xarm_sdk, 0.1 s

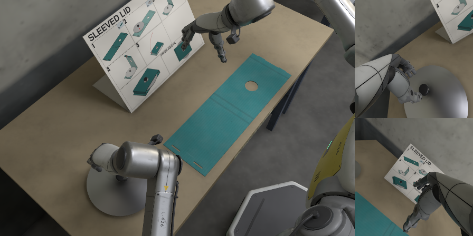R 555 -81 1044, 0 0 -100, 100 0 0, 104, tips 9 -10 133, 25 112 135, 7 113 135, -11 113 131. L 613 299 888, 0 0 -100, -100 0 0, 55, tips 13 -15 134, 25 -87 135, 6 -87 135, -11 -87 131. Base. Camera 267 529 1750, 28 -45 -85, -85 -53 0
right.set_servo_cartesian([555.3, -80.9, 1044.1, -179.9, 0.1, 90.0])
right.set_gripper_position(850)
right.move_thumb(8.8, -9.9, 133.1)
right.move_index(24.9, 112.2, 134.9)
right.move_middle(6.5, 112.7, 135.4)
right.move_ring(-11.4, 113.1, 131.4)
left.set_servo_cartesian([613.3, 298.9, 887.8, -179.7, 0.0, -89.9])
left.set_gripper_position(452)
left.move_thumb(12.8, -15.1, 134.1)
left.move_index(24.7, -86.5, 135.4)
left.move_middle(6.4, -86.5, 135.4)
left.move_ring(-11.2, -87.3, 131.3)
base.move(0.0, 0.0, 0.0)

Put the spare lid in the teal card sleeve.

right.set_servo_cartesian([555.6, -80.5, 1043.9, -179.9, 0.1, 90.0])
left.set_servo_cartesian([608.6, 295.9, 885.9, -180.1, -0.1, -90.0])
left.set_gripper_position(449)
left.move_thumb(13.0, -14.6, 134.1)
left.move_index(24.7, -86.4, 135.3)
left.move_middle(6.4, -86.8, 135.4)
left.move_ring(-11.2, -86.9, 131.3)
